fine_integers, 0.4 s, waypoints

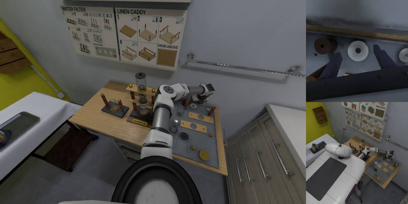R 864 -312 28, 33 3 -94, 9 -100 0, 74. Base. Head 4 47. Camera 249 6 673, 68 5 -73, 7 -100 0
86372,-31191,2772,-30808,-1395,-5326,7419,0,0,0,706,8203

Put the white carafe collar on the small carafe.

86504,-31223,-470,-30803,-1398,-5316,7419,-10,-2,3,690,8193
